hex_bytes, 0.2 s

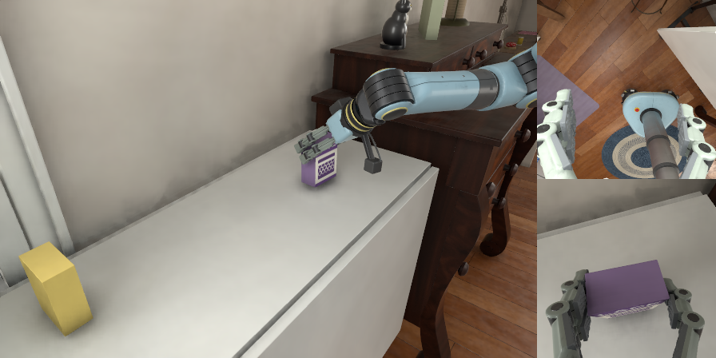R 103 356 745, -40 70 59, 83 0 56, 77. L -72 261 -53, 0 100 0, -8 0 100, 104. Camera 1304, -1 50 87, 100 1 0

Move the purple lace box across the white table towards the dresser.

7DC8078208008008005A5800800800800800800000
